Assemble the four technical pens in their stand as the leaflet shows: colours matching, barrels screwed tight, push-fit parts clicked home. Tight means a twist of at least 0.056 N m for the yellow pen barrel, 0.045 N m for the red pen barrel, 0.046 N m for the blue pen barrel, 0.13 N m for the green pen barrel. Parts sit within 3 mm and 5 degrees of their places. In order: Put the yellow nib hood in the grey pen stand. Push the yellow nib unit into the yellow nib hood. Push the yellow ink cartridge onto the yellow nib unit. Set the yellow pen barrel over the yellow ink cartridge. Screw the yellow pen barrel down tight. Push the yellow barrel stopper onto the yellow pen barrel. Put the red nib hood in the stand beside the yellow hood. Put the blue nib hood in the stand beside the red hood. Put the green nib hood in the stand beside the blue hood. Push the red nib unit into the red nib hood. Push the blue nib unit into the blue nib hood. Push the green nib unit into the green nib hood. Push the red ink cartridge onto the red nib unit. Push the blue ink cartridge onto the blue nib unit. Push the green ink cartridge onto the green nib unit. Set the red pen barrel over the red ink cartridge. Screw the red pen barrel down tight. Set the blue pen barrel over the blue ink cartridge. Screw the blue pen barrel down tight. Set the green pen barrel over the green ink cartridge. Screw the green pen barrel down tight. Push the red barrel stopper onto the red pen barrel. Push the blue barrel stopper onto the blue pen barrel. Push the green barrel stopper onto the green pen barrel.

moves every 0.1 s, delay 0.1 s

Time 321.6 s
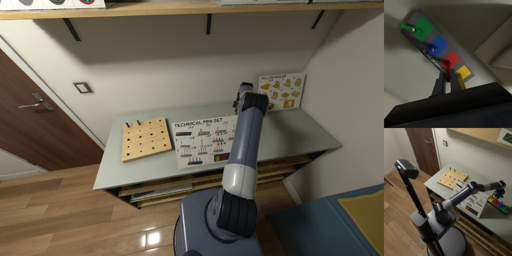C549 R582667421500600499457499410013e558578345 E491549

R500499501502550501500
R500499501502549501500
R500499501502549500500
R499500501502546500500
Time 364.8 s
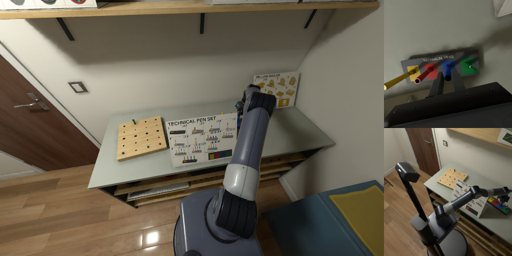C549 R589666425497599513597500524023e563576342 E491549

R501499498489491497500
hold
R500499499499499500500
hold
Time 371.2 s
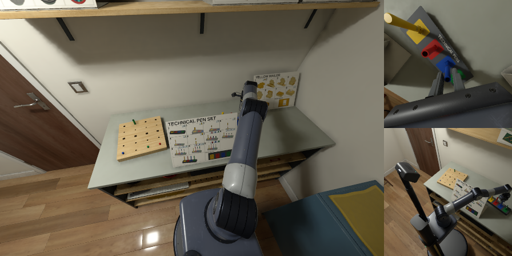C549 R589667425500600500520500598023e563587347 E491549

R500499499500449499500
R499499499500449500500
R499499499499449500500
R500499499499449500500
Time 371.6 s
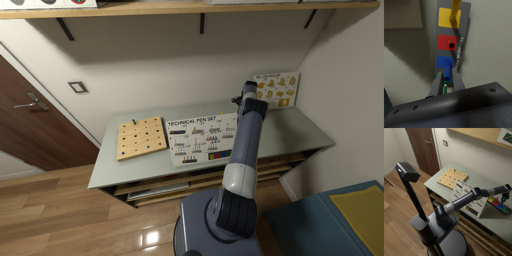C549 R589667425500600500446500584023e562587347 E491549

R500499499500461500500
R500499499501481500500
hold
hold
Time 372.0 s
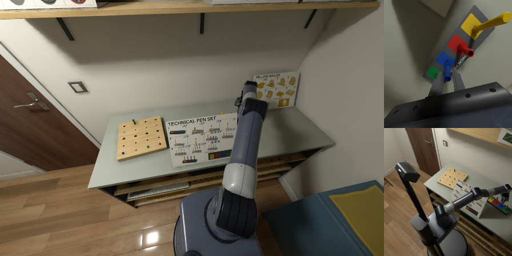C549 R589667425500600500414500551023e562587347 E491549

R500499499500500500477
hold
hold
hold
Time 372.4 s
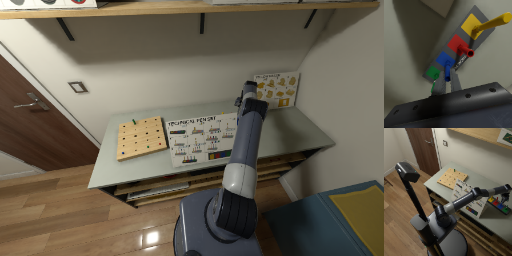C549 R589667425500600500414500551013e562587347 E491549

R500500499500505500500
R500500499500512500500
R500501499500524500500
R499501499500540500500
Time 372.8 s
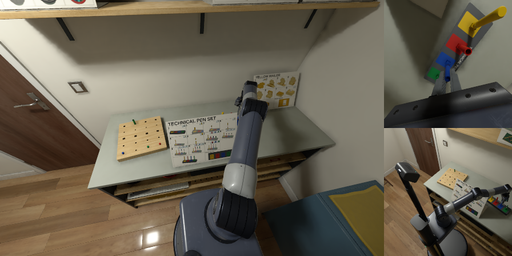C549 R589667425500600500422500562013e563587347 E491549

R499500499500550500500
R500500499501553500500
R500500499501554500500
R499500499501553500500
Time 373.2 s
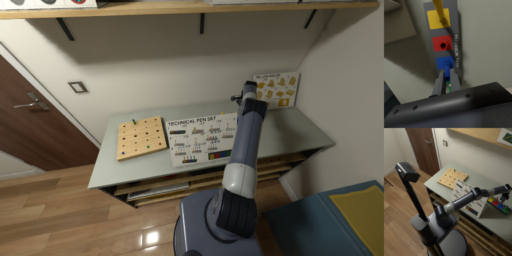C549 R589667425500600500485500599013e562587347 E491549

R499500499501554500500
R500500499501554501500
R500500500501553501500
R500500500501553500500
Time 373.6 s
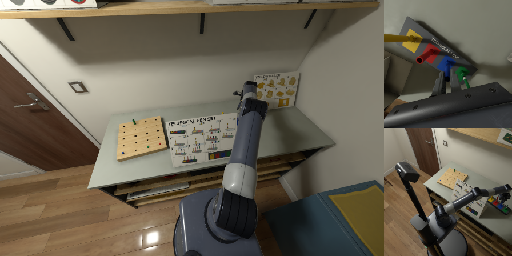C549 R589667425500600500554500584013e562587347 E491549

R499500500501553500500
R500500500501554500500
R500500500501553500500
R500500500501554500500
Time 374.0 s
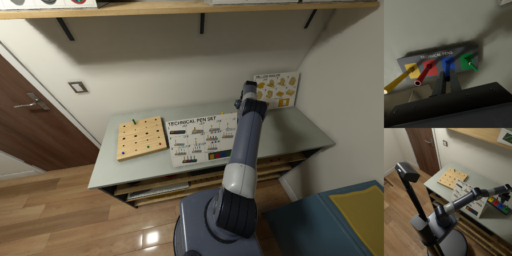C549 R589667425500600499598500519013e562588347 E491549

R500500500502554500500
R500500500502554500500
R501500500501553500500
R501500500501553500500
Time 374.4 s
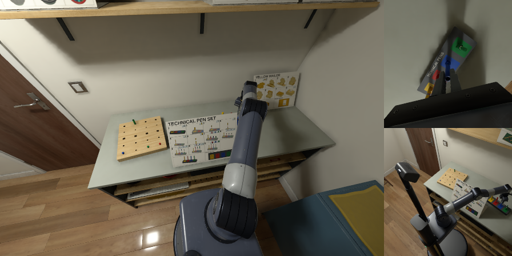C549 R589667425500600500580500440013e562587347 E491549

R501500500501553499500
R500500500501553499500
R500500499501554499500
R501500499501554499500
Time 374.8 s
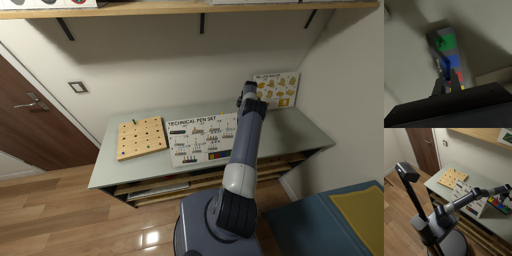C549 R589667425500600500502500400013e563588347 E491549

R501500499501554500500
R501500499501554500500
R501500499500553499500
R500500499500553499500
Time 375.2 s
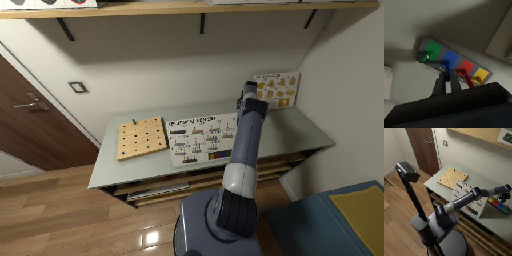C549 R589667425499600500428500430013e563587347 E491549

R500500499500554500500
R501500498500553500500
R500500498500541500500
R500500498500520499500
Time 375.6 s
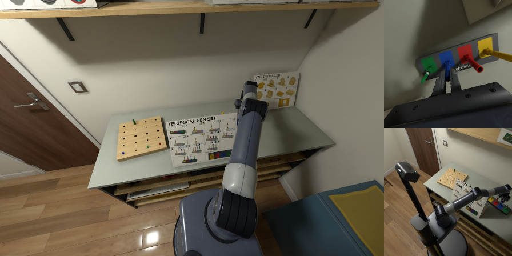C549 R589667425500600500400500502013e563587347 E491549

hold
hold
hold
R500500499500499500510
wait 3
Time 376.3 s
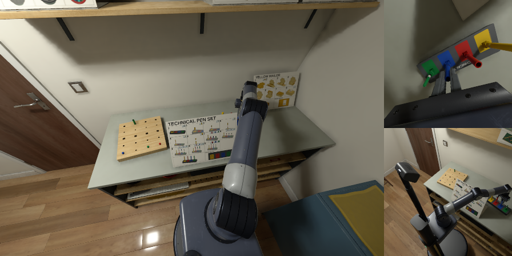C549 R589667425500600501401500512013e562587347 E491549

hold
hold
R500498499500488500500
R500498499500468500500
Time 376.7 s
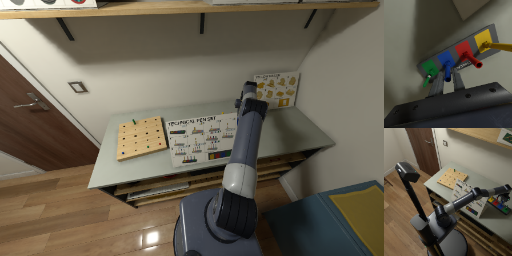C549 R589667425500600500400500510023e562587347 E491549

R500499499500454500500
R500499499500449500500
R500499499499449500500
R499499499499449499500
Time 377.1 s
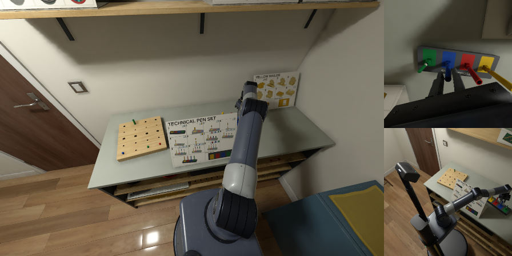C549 R589667425500600500412500453023e563587347 E491549

R499499499500448500500
R500498499500449500500
R501499499500449500500
R499500499500448500500
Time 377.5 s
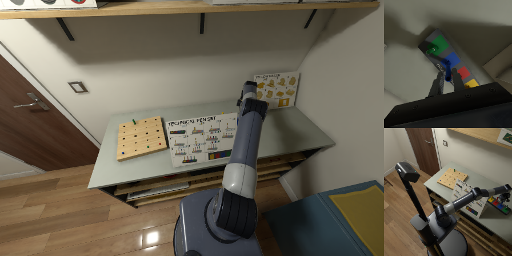C549 R589667425500600500481500402023e562587347 E491549

R500500499500449500500
R500499499499449500500
R500499499499449500500
R499499499500449500500
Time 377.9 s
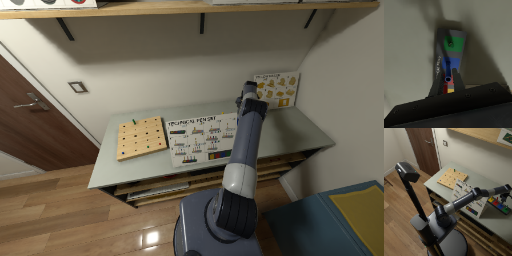C549 R589667425500600500555500417023e563587347 E491549

R499499499500449500500
R500499499500449500500
R500499499500449500500
R500499498500449499500
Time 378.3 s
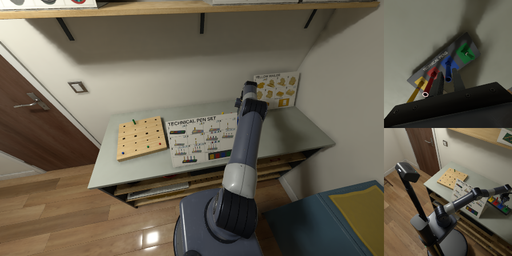C549 R589667425500600500598500480023e563587347 E491549

R500499498500449499500
R499499499499449500500
R500499500499449500500
R500499499500449500500
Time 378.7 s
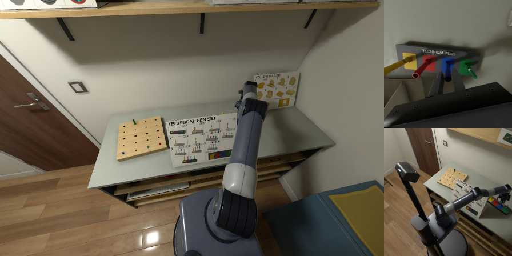C549 R589667425500600500584500555023e562587347 E491549

R500499499500449500500
R500499499500449500500
R499500499500449500500
R500499499500449499500
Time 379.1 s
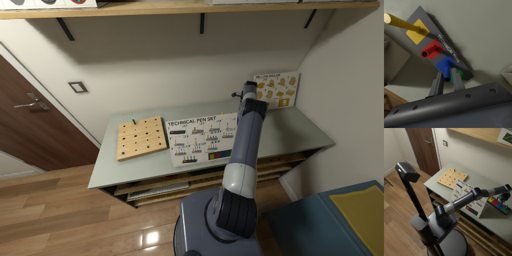C549 R589667425500600500531500595023e563587347 E491549

R500499499500448499500
R499499499500449500500
R500499499499449500500
R500499499499449500500
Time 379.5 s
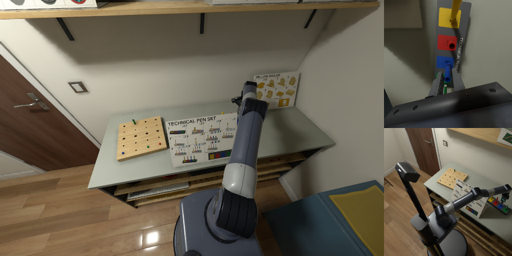C549 R589667425500600500454500589023e562587347 E491549

R500499499500461500500
R500499499501482500500
hold
R500499499500500500500
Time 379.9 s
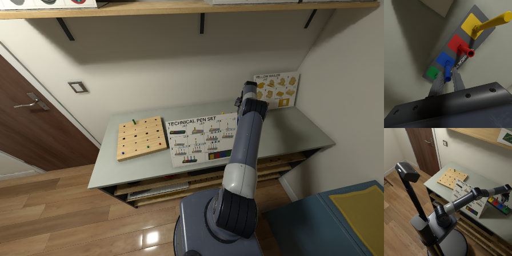C549 R589667425500600500414500551023e562587347 E491549

R500499499500500500477
hold
R499499499
hold
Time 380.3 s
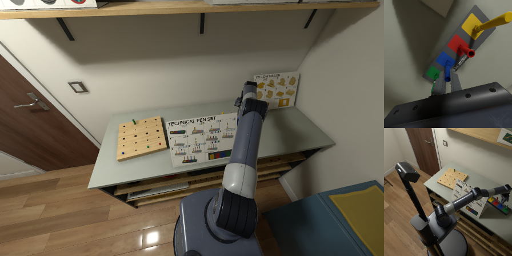C549 R589667425500600500414500551013e563587347 E491549

hold
hold
R500499499500504500500
R500500499500512500500
R500500499500525500500
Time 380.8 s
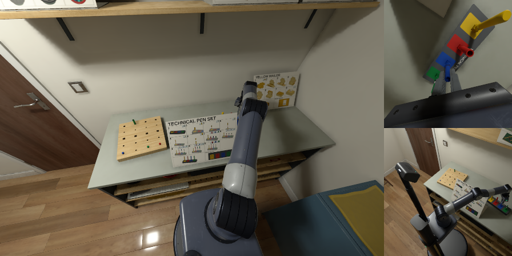C549 R589667425500600500415500553013e562587347 E491549

R500500499500540500500
R500500499501550500500
R500500499501553500500
R499500499501553500500
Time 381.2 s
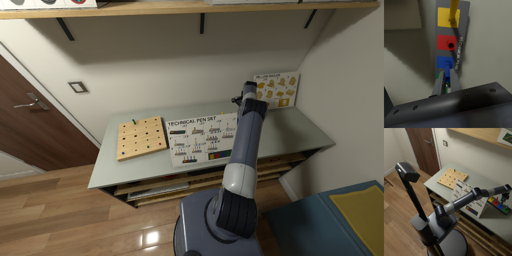C549 R589667425500600500466500594013e562587347 E491549

R499500499500553500500
R500500499501554500500
R500500499501554501500
R500500499501553501500
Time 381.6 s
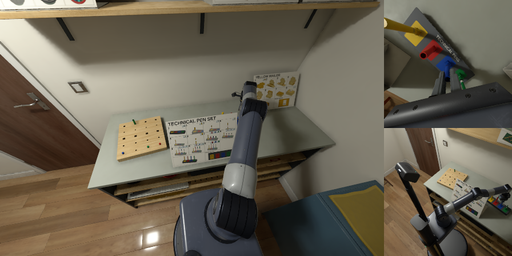C549 R589667425500600500546500589013e562587347 E491549

R500500500501553500500
R499500500501553500500
R500500500501554500500
R500500500501553500500
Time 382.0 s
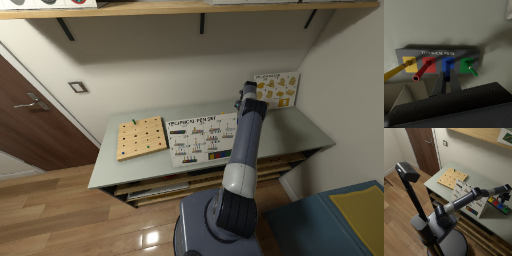C549 R589667425500600500596500528013e562587347 E491549

R500499500501554500500
R500499500501554500500
R500499500501553500500
R500499500501554500500
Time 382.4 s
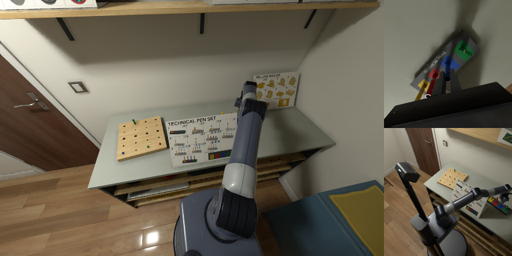C549 R589667425500600499586500449013e562588347 E491549

R501499499501554499500
R501499499501553499500
R501499499501554499500
R501499499501554499500
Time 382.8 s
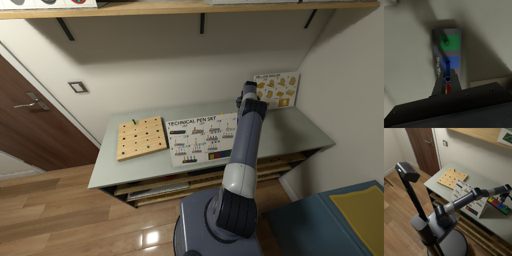C549 R589667425500600500522500402013e563588347 E491549

R500499499501554499500
R500499499501554499500
R500499499501553500500
R501499499500553500500
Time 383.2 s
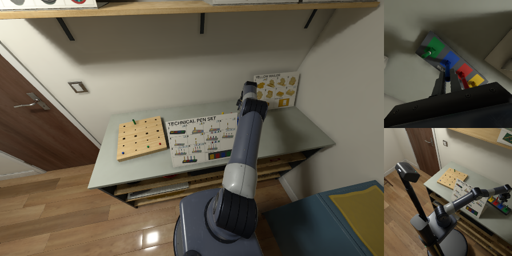C549 R589667425500600500443500418013e562587347 E491549

R500499499500553500500
R500500499500554499500
R500499499500553499500
R500499499500541500500
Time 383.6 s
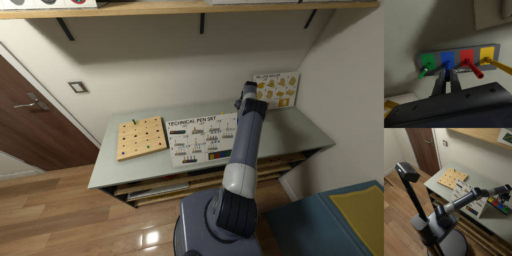C549 R589667425500600500403500475013e563587347 E491549

R500499499500520500500
hold
hold
R500499499500499500510
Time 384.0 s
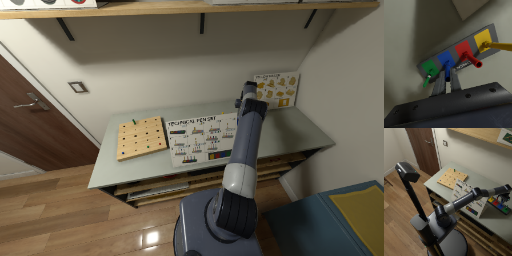C549 R589667425500600500401500512013e563588347 E491549

hold
hold
hold
R499499499500497499500
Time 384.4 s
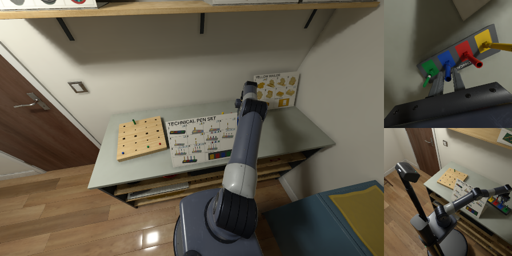C549 R589667425500600500401500512023e563588347 E491549

R499499499500479499500
R500499499500459500500
R500500498500450500500
R500500498500449500500
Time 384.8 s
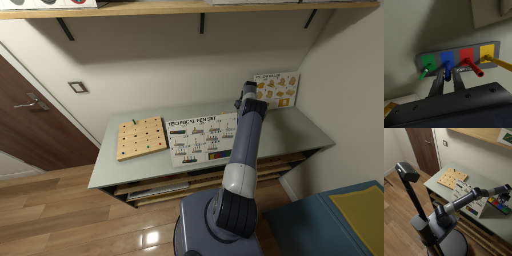C549 R589667425500600500404500471023e562587347 E491549

R500499499500449500500
R500499500499449500500
R500499499499449500500
R499499499500449500500
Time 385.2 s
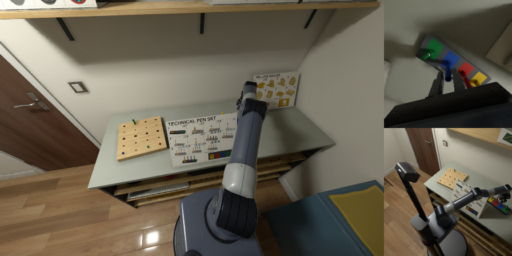C549 R589667425500600500452500412023e562588347 E491549

R500498499500448500500
R500499499500449500500
R500500499500449500500
R500499498499449500500
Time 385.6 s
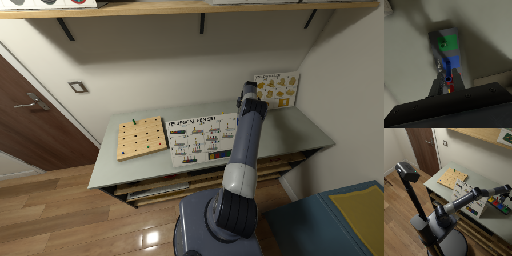C549 R589667425500600500529500404023e562587347 E491549

R499499499499449500500
R499499499500449500500
R500499499500448500500
R500499499500448500500
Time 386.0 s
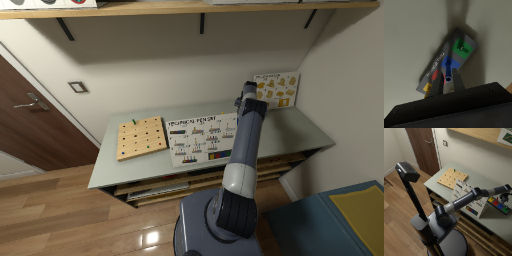C549 R589667425500600500588500453023e562587347 E491549

R500500499500450500500
R500499499500449499500
R500498499500449499500
R499499499499449500500
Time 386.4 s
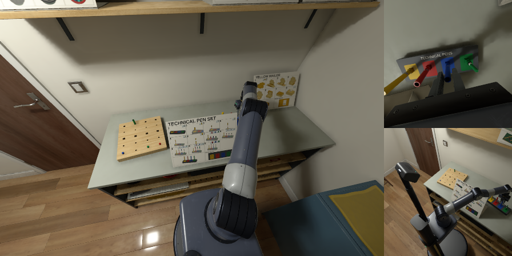C549 R589667425500600500598500518023e562587347 E491549

R500499499499449500500
R500499499500449500500
R500499499500449500500
R500499499500449500500
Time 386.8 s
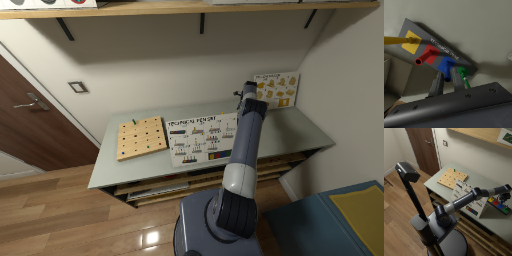C549 R589667425500600500548500588023e563587347 E491549

R499500499500449500500
R499499499500449500500
R500499499500449499500
R500499499500449499500
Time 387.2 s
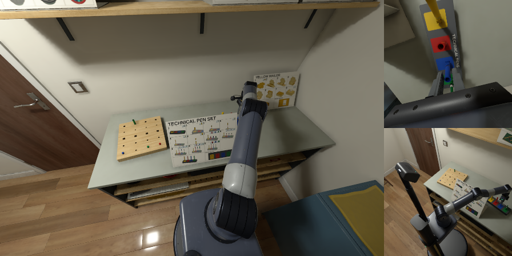C549 R589667425500600500472500596023e563588347 E491549

R500499499500449500500
R500499499500452500500
R500499499500471500500
R499499499500490500500
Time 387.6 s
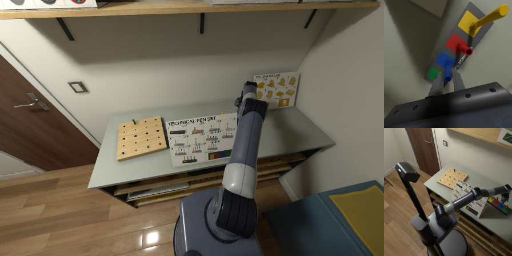C549 R589667425500600500419500559023e562587347 E491549

hold
R500499499500500500477
hold
hold
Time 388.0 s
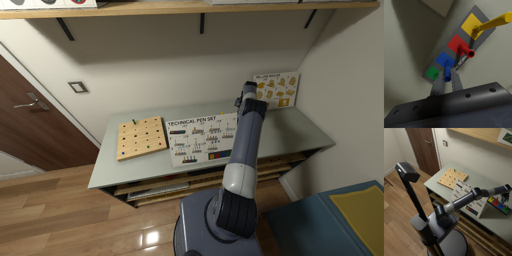C549 R589667425500600500414500551014e562587347 E491549

hold
R500499499500502500500
R500500499500508500500
R500500499500517500500
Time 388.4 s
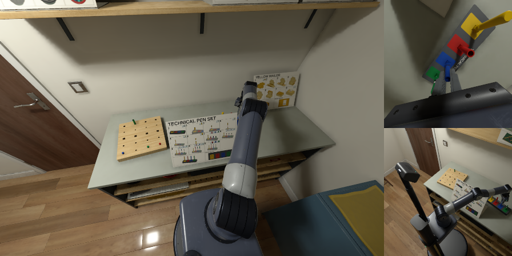C549 R589667425500600500415500552013e563587347 E491549

R499500499500532500500
R499500499500546500500
R500500499501552500500
R500500499501554500500
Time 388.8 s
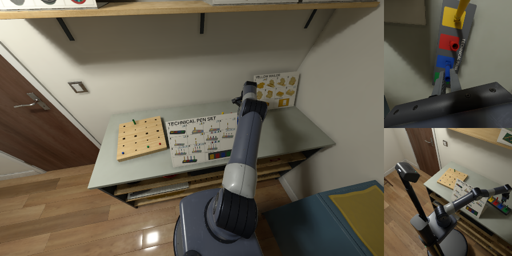C549 R589667425500600500456500590013e562588347 E491549

R500500499501553500500
R499500499501553500500
R499500499501553500500
R500500499501553501500
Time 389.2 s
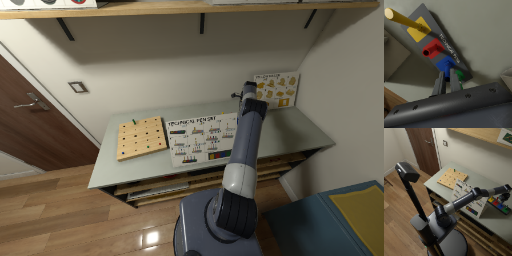C549 R589667425501600500535500594013e562587347 E491549

R500500500501553501500
R500500500501553500500
R499500500501554500500
R500500500501554500500
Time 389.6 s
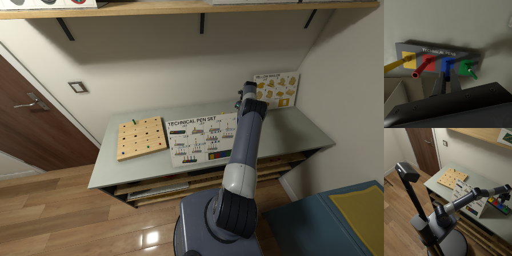C549 R589667425500600500592500539013e562588347 E491549

R500500500501553500500
R500500500501553500500
R500500500502553500500
R500500500502553500500
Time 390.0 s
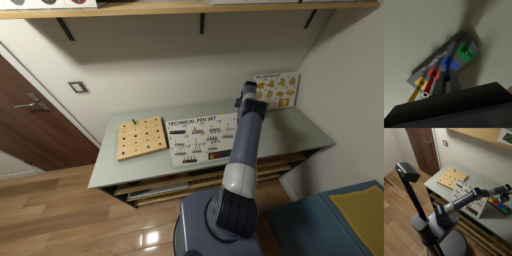C549 R589667425500600499592500460013e562588347 E491549

R501500500501554500500
R501500500501554500500
R501500500501553499500
R500500499501550499500
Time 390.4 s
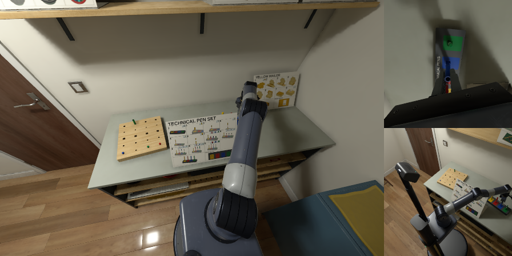C549 R589667425500600500534500406013e563588347 E491549

R499500499501531500500
R499500499500511501500
hold
hold
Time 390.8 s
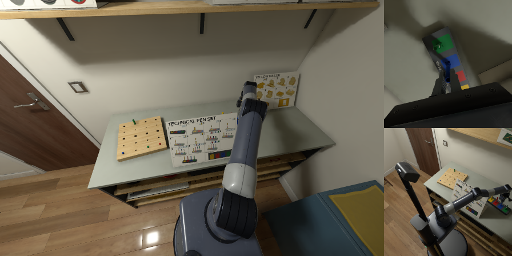C549 R589667425500600500497500400013e562588347 E491549

R499500499501500500517
hold
hold
hold
